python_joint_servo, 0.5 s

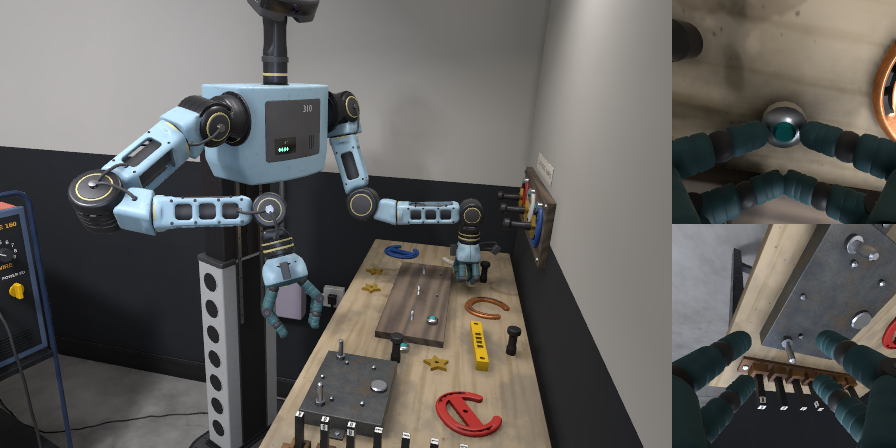R joints -8 64 -18 134 34 -78 -2, 392 -289 146, 38 -6 -92, 60 77 20, 44, tips 19 -30 131, 19 30 131, -19 30 131, -19 -30 131. L joints 16 -3 28 83 -9 -94 96, 447 375 14, 2 1 -100, 55 -83 1, 17, tips 19 16 108, 19 -16 108, -19 -6 108, -19 6 108. Torso joints 825. Base. Camera 947 -898 609, -58 75 -30, 79 62 3
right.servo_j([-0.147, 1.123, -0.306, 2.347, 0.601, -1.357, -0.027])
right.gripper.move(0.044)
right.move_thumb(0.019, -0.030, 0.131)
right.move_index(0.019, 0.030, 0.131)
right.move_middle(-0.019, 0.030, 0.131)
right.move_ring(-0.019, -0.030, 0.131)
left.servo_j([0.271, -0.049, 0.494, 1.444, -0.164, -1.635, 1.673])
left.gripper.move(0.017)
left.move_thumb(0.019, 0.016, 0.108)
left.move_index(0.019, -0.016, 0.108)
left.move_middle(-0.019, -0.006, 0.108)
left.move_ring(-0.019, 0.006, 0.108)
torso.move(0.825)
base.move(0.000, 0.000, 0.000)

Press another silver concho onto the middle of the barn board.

right.servo_j([-0.145, 1.122, -0.307, 2.347, 0.601, -1.358, -0.028])
left.servo_j([-0.107, -0.008, 0.274, 1.916, 0.035, -1.422, 1.123])
left.gripper.move(0.002)
left.move_thumb(0.019, 0.015, 0.108)
left.move_index(0.019, -0.014, 0.107)
left.move_middle(-0.019, -0.003, 0.106)
left.move_ring(-0.019, 0.003, 0.106)
